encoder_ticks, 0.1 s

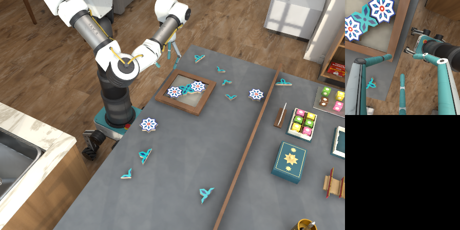R joints 55 18 -79 111 -123 100 98, 315 65 62, 1 0 -100, -98 19 0, 73, tips 0 -42 200, 37 21 199, -38 22 200. Torso joints 480. Base. Camera 824 -865 967, -29 56 -78, 89 46 0
2669,2249,1150,3310,652,3190,3159,73,0,-42,200,37,21,199,-38,22,200,480,0,0,2048

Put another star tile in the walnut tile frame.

2669,2274,1153,3353,635,3178,3170,79,0,-47,200,41,23,199,-41,24,200,480,0,0,2048
